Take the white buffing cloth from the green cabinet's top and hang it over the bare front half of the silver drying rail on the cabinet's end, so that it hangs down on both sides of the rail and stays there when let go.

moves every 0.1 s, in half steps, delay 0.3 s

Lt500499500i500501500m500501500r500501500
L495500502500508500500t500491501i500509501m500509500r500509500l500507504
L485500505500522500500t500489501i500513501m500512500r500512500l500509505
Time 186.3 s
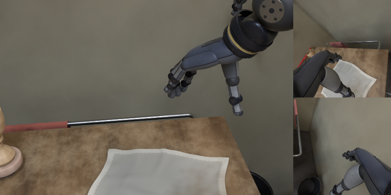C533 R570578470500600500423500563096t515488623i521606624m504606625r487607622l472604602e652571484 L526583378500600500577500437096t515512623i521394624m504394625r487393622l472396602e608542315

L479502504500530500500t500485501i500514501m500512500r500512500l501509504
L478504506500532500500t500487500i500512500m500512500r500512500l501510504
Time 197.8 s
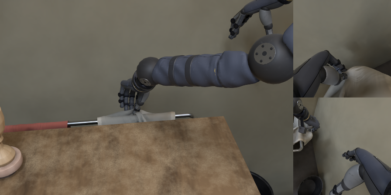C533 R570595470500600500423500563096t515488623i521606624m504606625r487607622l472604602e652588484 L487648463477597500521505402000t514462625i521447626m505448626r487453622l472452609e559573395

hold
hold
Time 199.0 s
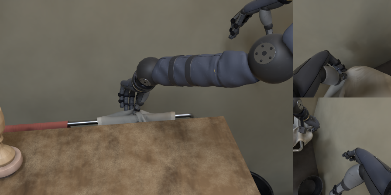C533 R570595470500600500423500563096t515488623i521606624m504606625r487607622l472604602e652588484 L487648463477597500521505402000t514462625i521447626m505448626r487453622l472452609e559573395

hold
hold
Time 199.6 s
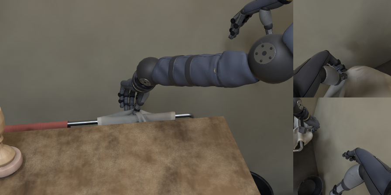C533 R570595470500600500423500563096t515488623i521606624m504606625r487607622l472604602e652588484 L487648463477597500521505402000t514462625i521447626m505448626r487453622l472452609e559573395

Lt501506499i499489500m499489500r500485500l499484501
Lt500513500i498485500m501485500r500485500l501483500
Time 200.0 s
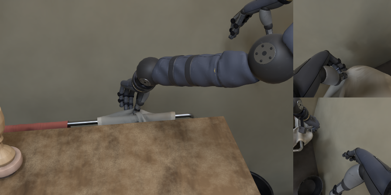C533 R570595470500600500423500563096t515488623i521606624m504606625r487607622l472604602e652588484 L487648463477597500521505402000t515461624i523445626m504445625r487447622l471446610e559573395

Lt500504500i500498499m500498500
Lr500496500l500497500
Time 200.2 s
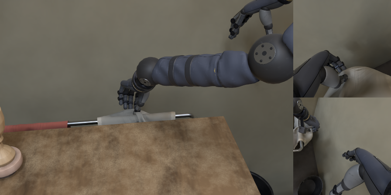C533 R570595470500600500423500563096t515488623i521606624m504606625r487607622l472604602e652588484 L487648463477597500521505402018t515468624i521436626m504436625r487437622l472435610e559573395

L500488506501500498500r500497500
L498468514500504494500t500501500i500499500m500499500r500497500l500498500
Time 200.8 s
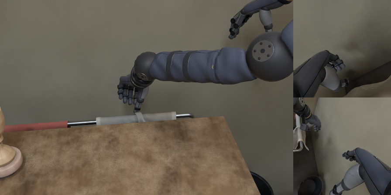C533 R570595470500600500423500563096t515488623i521606624m504606625r487607622l472604602e652588484 L486643465480598500520504402030t515476624i521431625m504431625r487430621l472428609e558572396

L498398495497510480500t500509500i500491500m500491500r500491500l501492500e465458486
L501398487499510482500t500504500i500495500m500495500r500495500l500495500e468460478
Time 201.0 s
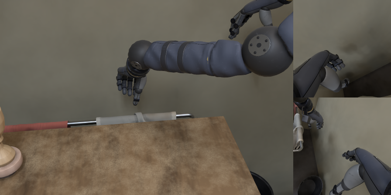C533 R570595470500600500423500563096t515488623i521606624m504606625r487607622l472604602e652588484 L486636466486599501517504402033t515477624i521429625m504429625r487428621l472427609e556569396

L506400479500506489500t500509500i500491500m500492500r500491500l500491500
L509402471500502496500t500509500i500493501m500492500r500492500l500489499
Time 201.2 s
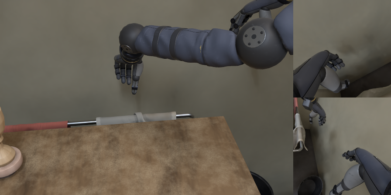C533 R570595470500600500423500563096t515488623i521606624m504606625r487607622l472604602e652588484 L486625467493600501513501401038t515480624i521427625m504427625r487426621l472424609e553565396

L512408466i500493500r500493500l500493500
L511412468t500509500i500494500m500492500r500494500l501496499
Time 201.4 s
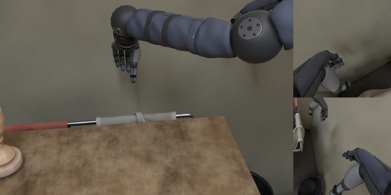C533 R570595470500600500423500563096t515488623i521606624m504606625r487607622l472604602e652589484 L486614465499600500510500400047t515484624i521422625m504421625r487421621l472419610e549561393

L511428472i500494500r500495500l500498499
L508448480t500512500i500488500m500488500r500488500l500491496
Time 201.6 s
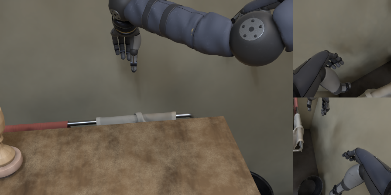C533 R570595470500600500423500563096t515488623i521606624m504606625r487607622l472604602e652588484 L488604461499600500510500400058t515490624i521417625m504416625r487416621l472411609e547560388

L504472489t500517499i500482499m500482500r500485500l499486494
R500500500 Lm500485500l500489495
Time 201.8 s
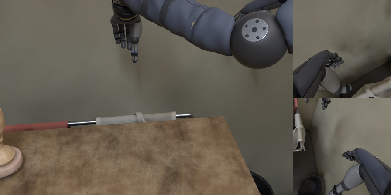C533 R570595470500600500423500563096t515488623i521606624m504606625r487607622l472604602e652588484 L489595458499600500510500400066t515494624i521413625m504412625r487412621l473410609e546558382

L500498500r500493500l500494497
Lr500495500l500498499
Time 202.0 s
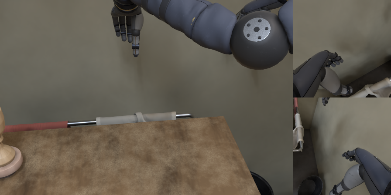C533 R570595470500600500423500563096t515488623i521606624m504606625r487607622l472604602e652588484 L490590456499600500510500400080t515501624i521406626m504406626r487405622l472405607e546557379

hold
hold
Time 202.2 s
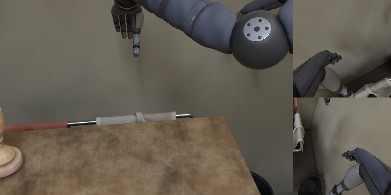C533 R570595470500600500423500563096t515488623i521606624m504606625r487607622l472604602e652588484 L490589456500600500510500400096t515511623i521394624m504395626r487397622l472397603e546556379

hold
hold
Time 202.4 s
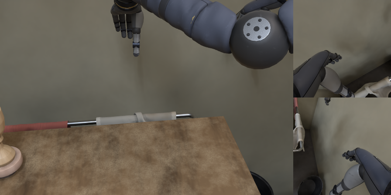C533 R570595470500600500423500563096t515488623i521606624m504606625r487607622l472604602e652588484 L490589456500600500510500400096t515512623i521394624m504394625r487394622l472396602e546556379

hold
hold
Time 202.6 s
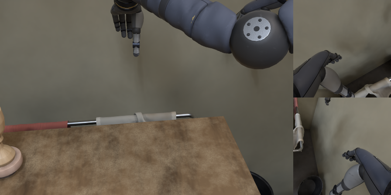C533 R570595470500600500423500563096t515488623i521606624m504606625r487607622l472604602e652588484 L490589456500600500510500400096t515512623i521394624m504394625r487393622l472396602e546556379

L500500500
hold
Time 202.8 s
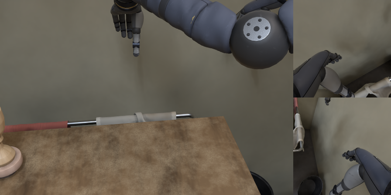C533 R570595470500600500423500563096t515488623i521606624m504606625r487607622l472604602e652588484 L490589456500600500510500400096t515512623i521394624m504394625r487393622l472396602e546556379

hold
hold
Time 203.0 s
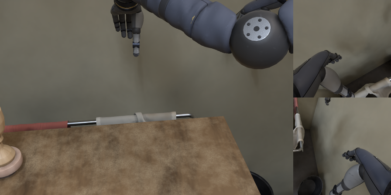C533 R570595470500600500423500563096t515488623i521606624m504606625r487607622l472604602e652588484 L490589456500600500510500400096t515512623i521394624m504394625r487393622l472396602e546556379

hold
hold
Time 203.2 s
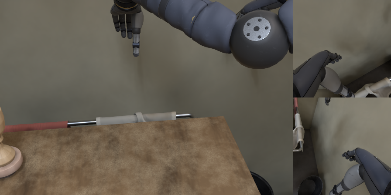C533 R570595470500600500423500563096t515488623i521606624m504606625r487607622l472604602e652588484 L490589456500600500510500400096t515512623i521394624m504394625r487393622l472396602e546556379

hold
hold
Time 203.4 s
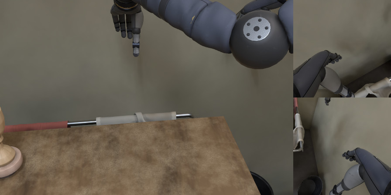C533 R570595470500600500423500563096t515488623i521606624m504606625r487607622l472604602e652588484 L490589456500600500510500400096t515512623i521394624m504394625r487393622l472396602e546556379

hold
hold
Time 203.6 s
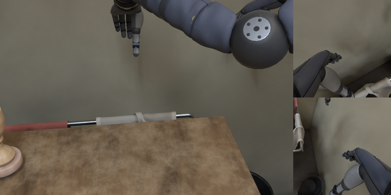C533 R570595470500600500423500563096t515488623i521606624m504606625r487607622l472604602e652588484 L490589456500600500510500400096t515512623i521394624m504394625r487393622l472396602e546556379

hold
hold
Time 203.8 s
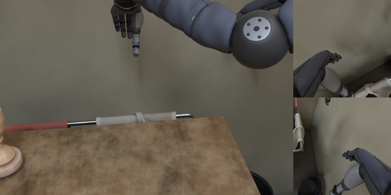C533 R570595470500600500423500563096t515488623i521606624m504606625r487607622l472604602e652588484 L490589456500600500510500400096t515512623i521394624m504394625r487393622l472396602e546556379

done
